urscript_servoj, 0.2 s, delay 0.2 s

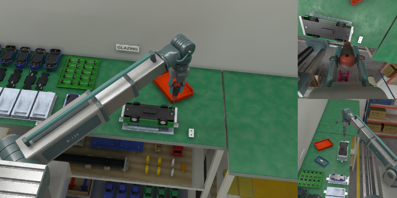R joints 48 105 115 116 0 -105 119, 496 -496 238, 0 0 -100, 23 -97 0, 28. Torso joints 599. Base. Camera -562 -425 1337, 67 2 -74, 9 -99 5
servoj([0.8377, 1.8297, 0.115, 0.116, 0.0008, -1.8323, 2.0748])
rq_move(180)
set_torso([0.599])
set_base([0.000, 0.000, 0.0000])

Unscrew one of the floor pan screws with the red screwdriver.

servoj([0.8409, 1.8180, 0.114, 0.115, 0.0024, -1.8202, 2.7014])
rq_move(193)
